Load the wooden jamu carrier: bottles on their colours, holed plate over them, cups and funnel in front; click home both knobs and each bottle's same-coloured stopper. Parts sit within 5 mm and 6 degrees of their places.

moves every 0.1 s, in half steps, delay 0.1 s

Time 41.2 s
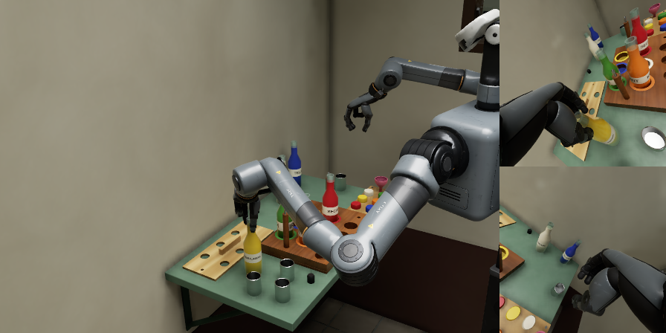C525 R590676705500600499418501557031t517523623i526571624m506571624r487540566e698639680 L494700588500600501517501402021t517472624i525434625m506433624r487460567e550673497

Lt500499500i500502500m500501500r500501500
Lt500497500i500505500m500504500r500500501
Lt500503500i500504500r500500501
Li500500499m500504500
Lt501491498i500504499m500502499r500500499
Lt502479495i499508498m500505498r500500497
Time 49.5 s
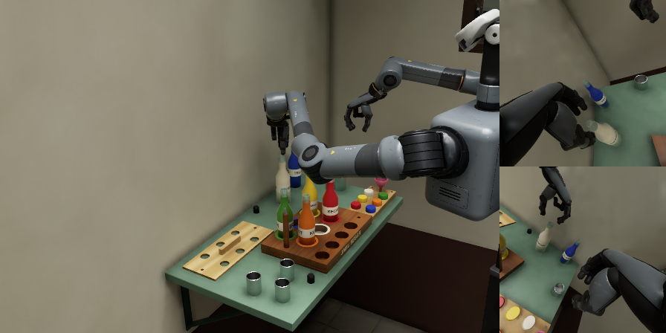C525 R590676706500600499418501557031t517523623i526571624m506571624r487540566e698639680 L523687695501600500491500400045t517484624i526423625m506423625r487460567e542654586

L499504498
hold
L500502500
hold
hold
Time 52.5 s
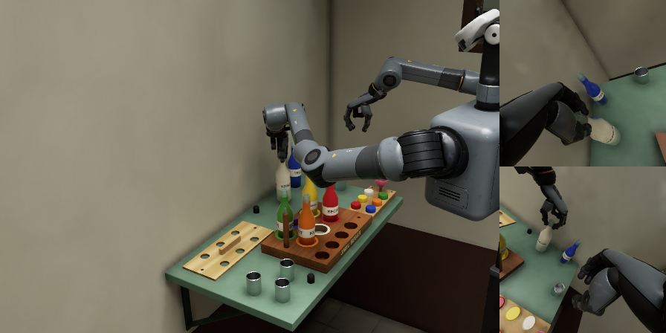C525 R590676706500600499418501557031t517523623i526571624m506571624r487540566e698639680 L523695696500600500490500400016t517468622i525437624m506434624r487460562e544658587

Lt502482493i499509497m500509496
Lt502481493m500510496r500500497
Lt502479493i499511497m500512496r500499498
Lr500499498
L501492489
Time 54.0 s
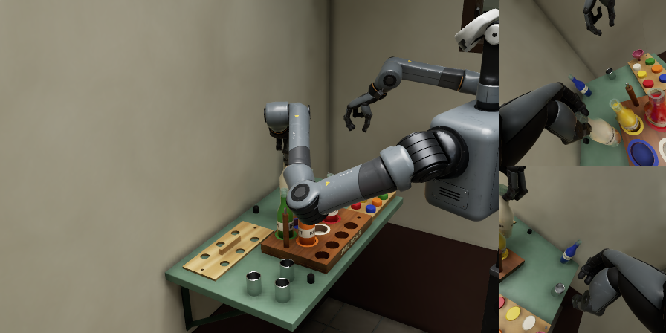C525 R590676705500600499418501557031t517523623i526571624m506571624r487540566e698639680 L526682656499600501478501403014t517467623i525438624m506435624r487458557e531666552

L549490408500512500500
L559502420497512500500
L566510432497510500500
L566514448499508498500
L560516463499506498500
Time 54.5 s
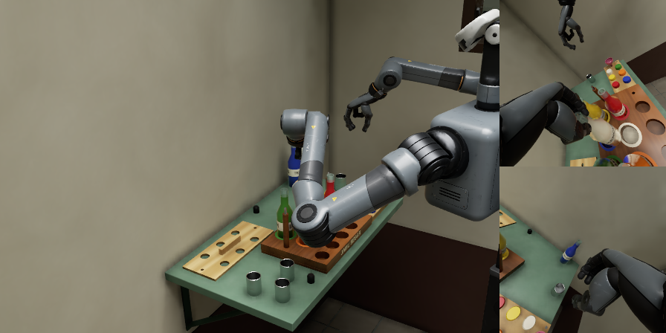C525 R590676705500600499418501557031t517523623i526571624m506571624r487540566e698639680 L540682635498600502468501405014t517467623i525438624m506435624r487458557e532669531

L543520477499504498500
L524520486
L511512494500502500500
L503504498
L500500500
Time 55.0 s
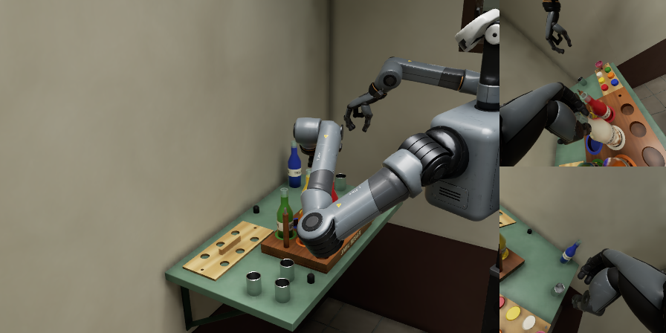C525 R590676705500600499418501557031t517523623i526571624m506571624r487540566e698639680 L548687630498600502465501406014t517467623i525438624m506435624r487458557e535671524

hold
hold
hold
L500506500502500499500
L500514500
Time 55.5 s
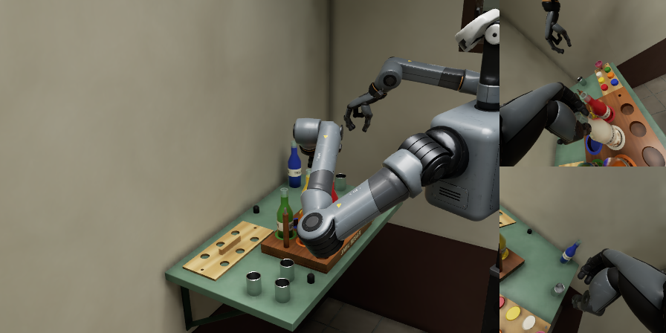C525 R590676705500600499418501557031t517523623i526571624m506571624r487540566e698639680 L548687630498600502465501406014t517467623i525438624m506435624r487458557e535671524

L500520497502500499500
L500518497t503480492m500513494r500499500
L502520499
L500522500
L500522500
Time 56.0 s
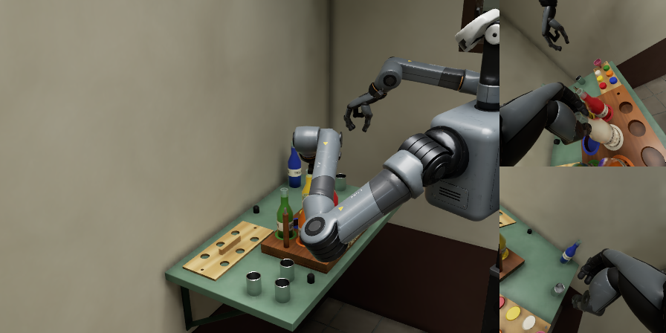C525 R590676705500600499418501557031t517523623i526571624m506571624r487540566e698639680 L548693630499600503465502406014t517467623i525438624m506435624r486457557e537673522

L502518499
L502508499
hold
hold
hold
R492500503t500493500i501506500m500506500 L500502500t501490497i500505499m500506498
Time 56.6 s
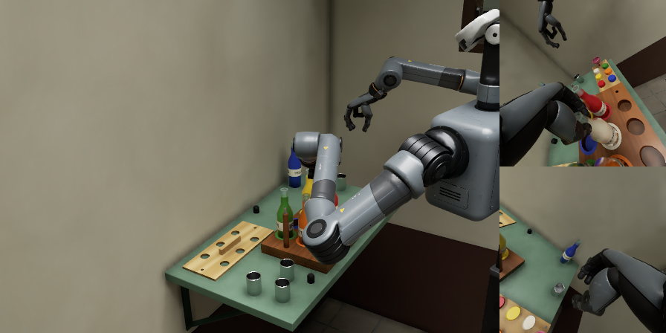C525 R590676705500600499418501557031t517523623i526571624m506571624r487540566e698639680 L548697630499600503465502406014t517467623i525438624m506435624r486457557e538674521

R481500508501502502500 L500504500t500500501i500501500m500501500
R461504515502506503500 Lt500501500i500499500m500499500
R443508522504510505500 L500502500t500501500i500498500m500498500
R425510528505514506500 L500502500t500501499i500497500m500498500
R414508533508518507500 L500498500t500502500i500497500m500498500
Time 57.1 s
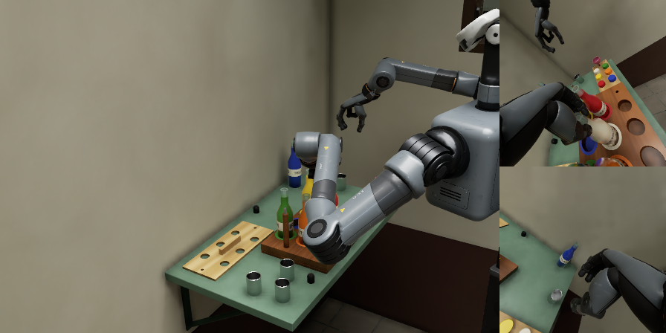C525 R583677709498600501420498560044t516516623i526577624m506577624r487540566e690640681 L548697630499600503465502406018t517470623i525437624m506433624r486457557e538675521

R409510536508520507500 L502490499t500507500i501494500m500494500r500501504
R409510536509520508500e405510493 L499476498m500495500r500501505
R409510536510522510500 L496460495i500496500m500498500r500501505
R409514536510522510500 L489446489i500498500m500501500r500501505
R410518535509520508500 L469444471499496498500r500501504
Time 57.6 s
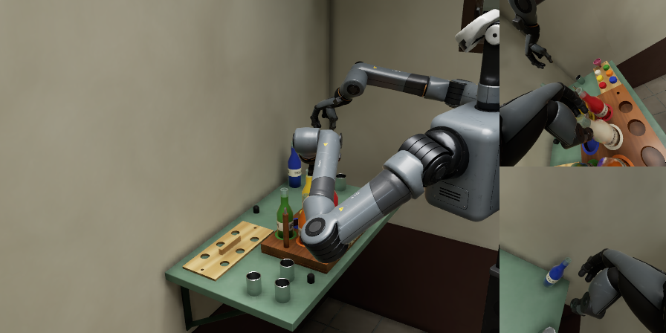C525 R559680718493599507432490573044t516516623i526577624m506577624r487540566e666642681 L548692630499600503465502406031t516476623i526430624m506427625r487458561e537673522

R414524533509518508500 L450450453499492498500r500501504
R424526527508516507500 L436458438500484500500
R439526523507512505500 L430466431500476500500
R460522517505508503500 L431474425499472498500
R477520510505504503500 L432480424497470500500e529500444
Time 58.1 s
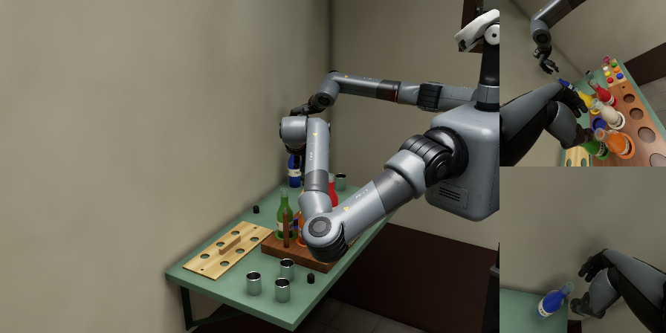C525 R536687727490598515445482582044t516516623i526577624m506577624r487540566e638640669 L532679615499600503479503402031t516477623i526429624m506429625r487459566e539667508

R491512505 L432484424497468500500
R500506503 L432488421497466500500
R501502502 L433492418497466500500
R500502500 L433494415497466500500
L433496415499466498500
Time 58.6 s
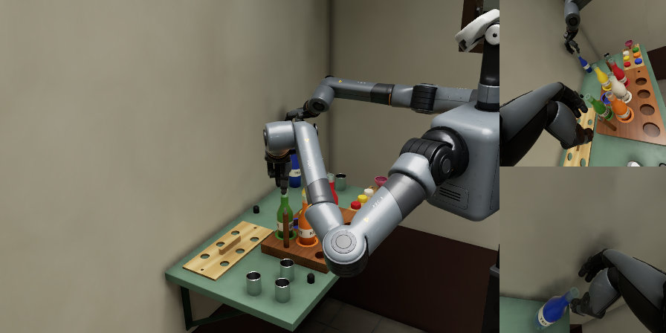C525 R535689728489598517447480582044t516516623i526577624m506577624r487540566e637640668 L516676596500600502506502400031t516477623i526429624m506429625r487459566e546668498

L436498416499466498500
L438500419497468500500
L442500423498474501500
L451502434498480501500
L461502447497484500500
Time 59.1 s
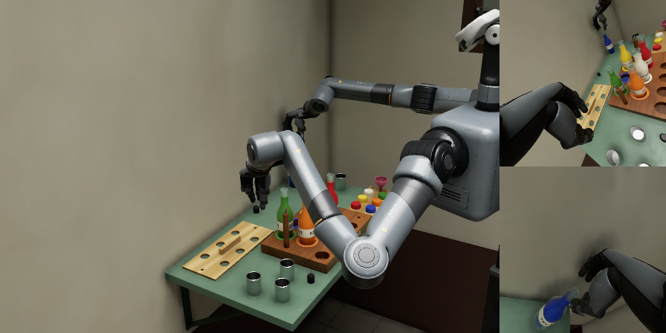C525 R534689728488598517447480582044t516516623i526577624m506577624r487540566e636640667 L499675574500600501534501406031t516477623i526429624m506429625r487459566e555671490

L474500464497490500500
L484500480
L494500492500498500500
L499500498
hold
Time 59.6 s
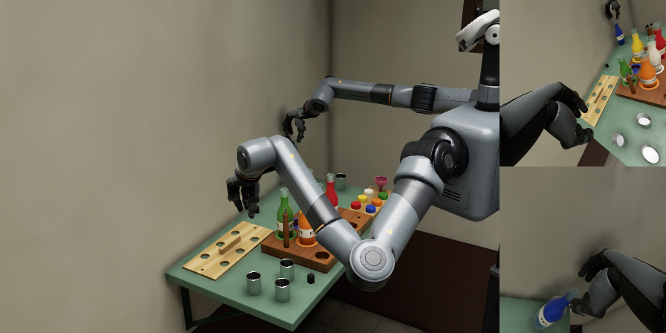C525 R534689728488598517447480582044t516516623i526577624m506577624r487540566e636640667 L492675565501600500542500409031t516477623i526429624m506429625r487459566e557671489

hold
R501510502t500505500i500496500m500496500
R501524502
R500540500t500501500i500501500m500501500
R500548500t501506500i500498500m500498500r500500499
R500542500t500500501m500499500r500500501
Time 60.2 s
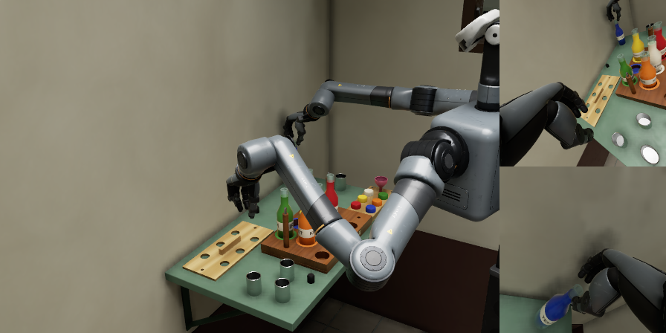C525 R535694728489598517447480582038t517520623i526574624m506574624r487540566e636642667 L492675565501600500542500409031t516477623i526429624m506429625r487459566e557671489

R502528499t501506500m500496500r500500499
R502512499t501515497i499492499m500492498r500500498
Rt500499500i500500501m500500501r500500501
Rm500502501r500500501
Rt499490502i500504501m500504501
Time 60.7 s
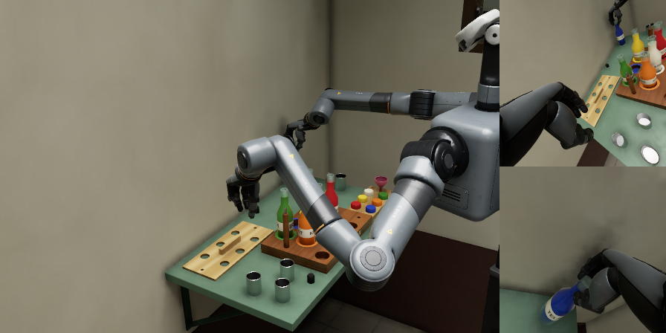C525 R535701728488598517447480582022t517530622i526569624m506569624r487540565e635644665 L492675565501600500542500409031t516477623i526429624m506429625r487459566e557671489

hold
Rt500499500
R500500500t500507500i499492500m500494500
Rt500513500i499488500m500488500
Rt501507499i500496499m500497499
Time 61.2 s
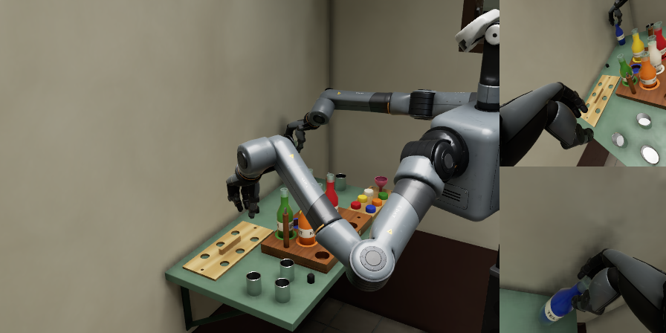C525 R535701728488598517447480582029t517524624i526569625m506570625r487540567e635644665 L492675565501600500542500409031t516477623i526429624m506429625r487459566e557671489

Rt500501500i500497500m500499500
Ri500497499m500496500
Rt501509498i499493499m500495499r500500499
Rt502520494i499490497m500491497r500500497
Rt503527490i499487495m500490495
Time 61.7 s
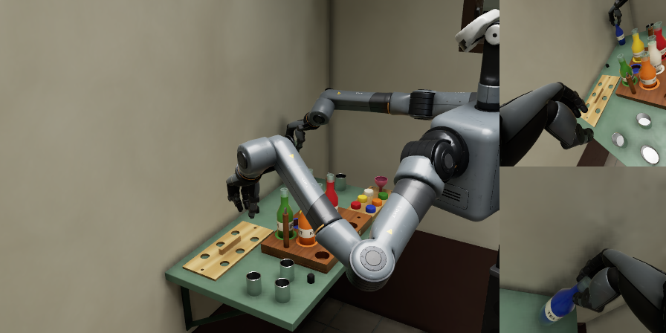C525 R535701728488598517447480582018t517528624i525563625m506563624r487540566e635644665 L492675565501600500542500409031t516477623i526429624m506429625r487459566e557671489

R500492500i499487495r500500497
R500480500i499486495m500489495r500500497
R500470500r500500497
R502470499r500500497
R502474499r500500497
